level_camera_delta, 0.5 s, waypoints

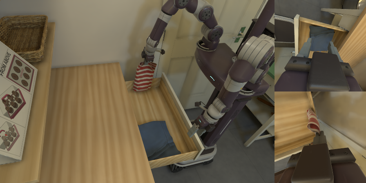R 118 789 1051, -8 95 30, -22 -31 92, 3. L 359 814 506, -29 95 -11, -89 -31 -32, 59. Base. Camera 1755, 5 72 69, 100 -7 0

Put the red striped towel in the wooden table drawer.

R533641364508500502499 L500500499500500500500 B500500500
